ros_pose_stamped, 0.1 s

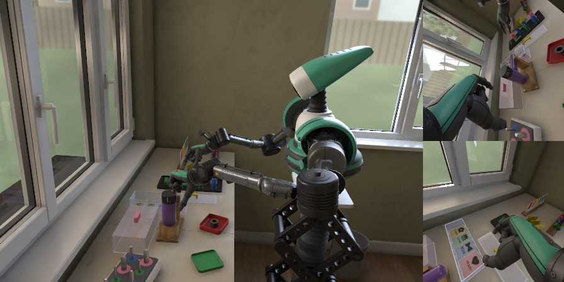R 539 -183 954, 39 32 -86, 64 -77 1, 36, tips 15 11 124, 15 82 125, 6 43 74, -10 40 66, -21 39 59. L 497 240 1011, 42 1 -91, -47 86 -20, 53, tips 15 0 125, 15 -93 125, 6 -44 74, -10 -40 66, -22 -39 59. Base. Camera 274 1236 1563, 11 -94 -32, -99 -13 4
right_pose: {position: {x: 0.5391, y: -0.1827, z: 0.9537}, orientation: {x: -0.907, y: -0.329, z: -0.247, w: 0.086}}
right_gripper: {position: 0.0365}
right_thumb: {thumb_x: 0.0146, thumb_y: 0.0114, thumb_z: 0.1243}
right_index: {index_x: 0.0147, index_y: 0.0822, index_z: 0.1252}
right_middle: {middle_x: 0.0063, middle_y: 0.0435, middle_z: 0.0739}
right_ring: {ring_x: -0.0097, ring_y: 0.0400, ring_z: 0.0658}
right_little: {little_x: -0.0211, little_y: 0.0393, little_z: 0.0594}
left_pose: {position: {x: 0.4971, y: 0.2402, z: 1.0110}, orientation: {x: -0.258, y: 0.942, z: -0.049, w: 0.209}}
left_gripper: {position: 0.0531}
left_thumb: {thumb_x: 0.0151, thumb_y: -0.0004, thumb_z: 0.1246}
left_index: {index_x: 0.0152, index_y: -0.0933, index_z: 0.1253}
left_middle: {middle_x: 0.0065, middle_y: -0.0438, middle_z: 0.0737}
left_ring: {ring_x: -0.0097, ring_y: -0.0399, ring_z: 0.0656}
left_little: {little_x: -0.0216, little_y: -0.0388, little_z: 0.0593}
base: {forward: 0.0000, left: 0.0000, turn_left: 0.000}

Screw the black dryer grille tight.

finished: true
